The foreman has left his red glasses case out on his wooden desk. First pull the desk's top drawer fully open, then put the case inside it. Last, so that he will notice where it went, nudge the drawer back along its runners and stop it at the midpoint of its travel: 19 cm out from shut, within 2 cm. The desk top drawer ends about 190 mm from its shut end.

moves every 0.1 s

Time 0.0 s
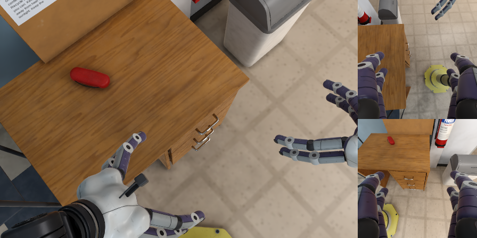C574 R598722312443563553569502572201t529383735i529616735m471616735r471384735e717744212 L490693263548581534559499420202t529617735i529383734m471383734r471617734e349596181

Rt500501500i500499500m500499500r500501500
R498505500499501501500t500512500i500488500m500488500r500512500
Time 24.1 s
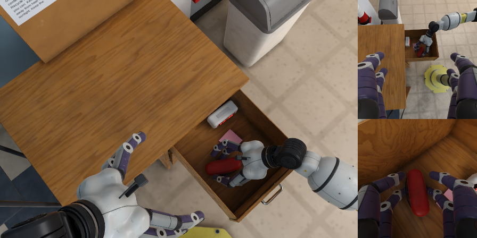C574 R547837292435576497496500600072t529451735i529549734m471541739r471458740e693762221 L490693263548581534559499420202t529617735i529383734m471383734r471617734e349596181

Rm500498500r500503500
Rt500499500i500501500m500501500r500499500
Rt500496500i500504500m500504500r500497500
Rt500494500i500506500m500506500r500494500
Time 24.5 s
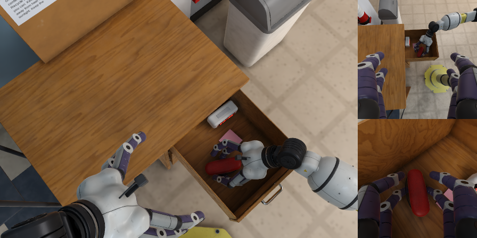C574 R547838292435576497496500600077t529449735i529551734m471542739r471457739e693762221 L490693263548581534559499420202t529617735i529383734m471383734r471617734e349596181

Rt500491500i500510500m500519496r500481496
Rt500496500i500505500m500521495r500479495
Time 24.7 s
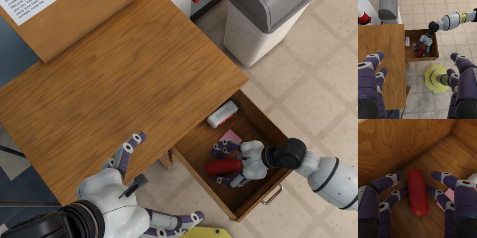C574 R547838292436576497496500600088t529443735i529557734m471550737r471449737e693762221 L490693263548581534559499420202t529617735i529383734m471383734r471617734e349596181

Rt500501500i500499501m500519495r500482495
R500500499i500496500m500510496r500492496
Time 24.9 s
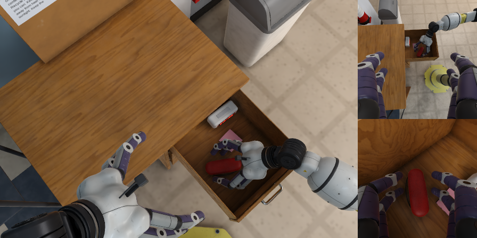C574 R547839292436576497496500600086t529444735i529556735m471562734r471438734e693762221 L490693263548581534559499420202t529617735i529383734m471383734r471617734e349596181

R500490499t500503500i500497500m500503498r500499497
R500478500m500495501r500507501
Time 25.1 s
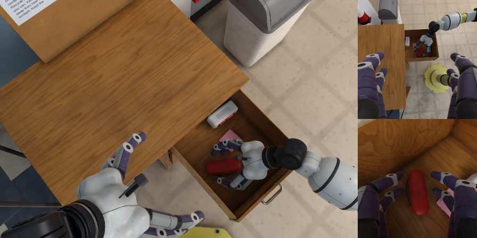C574 R547835292435576498497500600083t529446735i529554734m471563732r471438732e694762221 L490693263548581534559499420202t529617735i529383734m471383734r471617734e349596181

R500464501m500492502r500508502
R500454500m500492502r500507502
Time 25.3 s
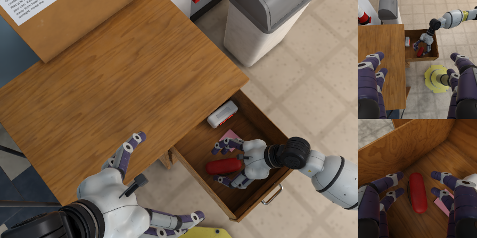C574 R547827292436576498497500600082t529446735i529554734m471558734r471443734e696760222 L490693263548581534559499420202t529617735i529383734m471383734r471617734e349596181

R500448500r500504501
R501446499499500500500
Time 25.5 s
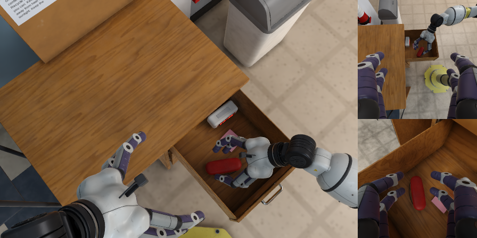C574 R548815292436577499498499600082t529446735i529554734m471555734r471445734e698756225 L490693263548581534559499419202t529617735i529383734m471383734r471617734e349596182

R505447496499500500500m500499500
R509448492
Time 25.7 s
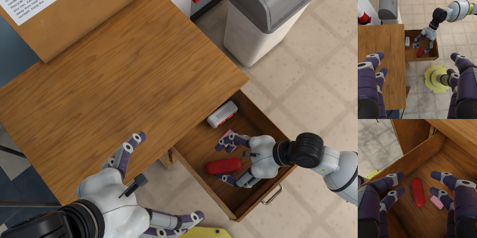C574 R549803291436577500499499600082t529446735i529554734m471555734r471446735e700752227 L490693263548581534559499419202t529617735i529383734m471383734r471617734e349596181

R516451487499500501500
R522455482499501501500
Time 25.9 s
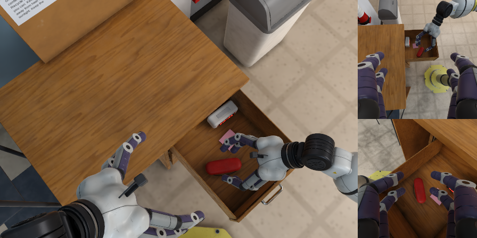C574 R553793288436577501500499600082t529446735i529554734m471554734r471446735e705747226 L490693263548581534559499419202t529617735i529383734m471383734r471617734e348596181

R529461477499501501500
R534469472498501501500
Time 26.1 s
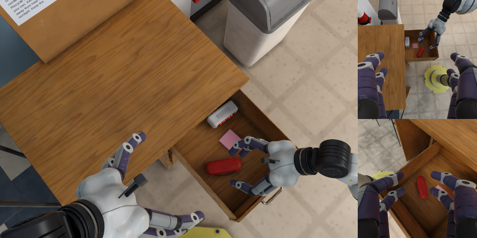C574 R560785282436577503502498600082t529446735i529554734m471554734r471446735e712742223 L490693263548581534559499419202t529617735i529383734m471383734r471617734e348596181

R538477470498502502500
R539485468498502502500
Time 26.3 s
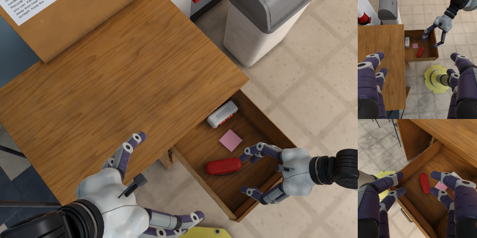C574 R566781277435576504504499600082t529446735i529554734m471554734r471446735e720736215 L490693263548581534559499419202t529617735i529383734m471383734r471617734e348597181

R542494466498501501500
R543501466498502501500
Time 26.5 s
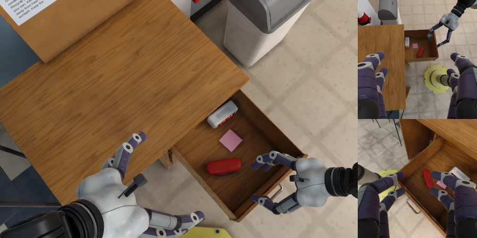C574 R577779268435576505507499600082t529446735i529554734m471554734r471446735e730728204 L490693263549580534559499419202t529617735i529383734m471383734r471617734e348597181

R541507468499502501500
R541513468499502501500
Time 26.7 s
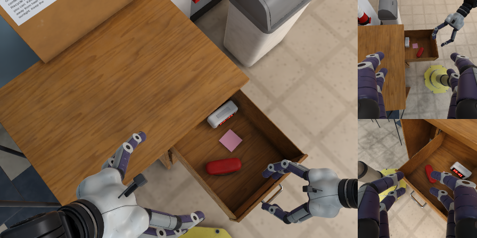C574 R586781261435575507509498600082t529446735i529554734m471554734r471446735e738719193 L490693263549580534559499419202t529617735i529383734m471383734r471617734e348597181

R540521470498502501500
R538527472498502501500
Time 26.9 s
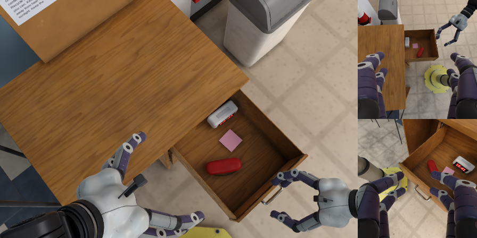C574 R594786255434575508511499599082t529446735i529554734m471554734r471446735e744708182 L490693263548581534559499419202t529617735i529383734m471383734r471617734e348597181

R534535476499503501500
R528542481499503500500
